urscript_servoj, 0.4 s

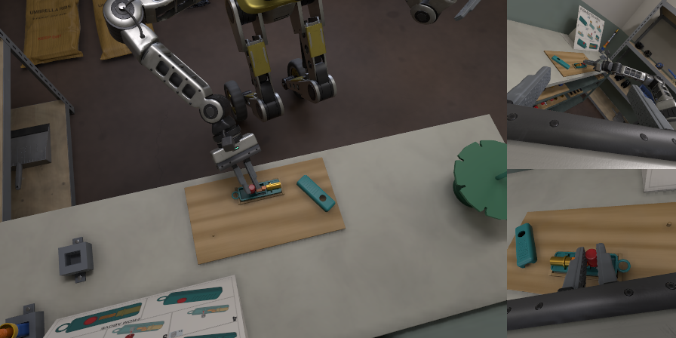R joints 106 77 -121 107 -140 27 59, 563 -368 57, 85 9 -52, 11 -99 0, 15. L joints 38 30 19 129 -82 88 16, 376 174 291, 43 -89 -13, -81 -45 39, 110. Torso joints 234. Camera 788 -470 869, -31 14 -94, 38 92 2
servoj([1.8505, 1.3384, -2.1046, 1.8714, -2.4489, 0.4631, 1.0293]) # right
rq_move(219) # right
servoj([0.6555, 0.5323, 0.3266, 2.2524, -1.4260, 1.5313, 0.2880]) # left
rq_move(0) # left
set_torso([0.234])

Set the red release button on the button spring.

servoj([1.8307, 1.3368, -2.0955, 1.8720, -2.4894, 0.4623, 1.0592]) # right
rq_move(229) # right
